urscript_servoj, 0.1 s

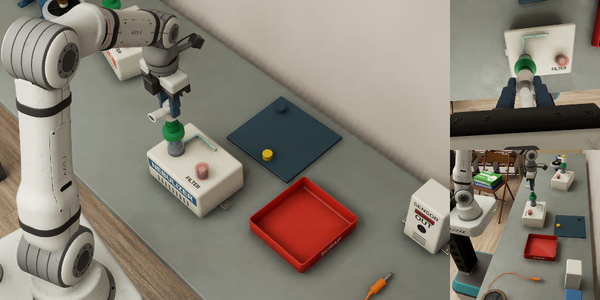R joints -29 11 117 0 51 23, 434 212 1050, 0 0 -100, 11 -99 0, 28. Torso joints 518. Base. Camera -69 -832 2229, 34 56 -76, 82 -57 -5
servoj([-0.5141, 0.1967, 2.0425, 0.0017, 0.8985, 0.3988])
rq_move(189)
set_torso([0.518])
set_base([0.000, 0.000, 0.0000])

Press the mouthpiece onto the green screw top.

servoj([-0.5142, 0.2042, 2.0494, 0.0017, 0.8838, 0.3990])
rq_move(255)
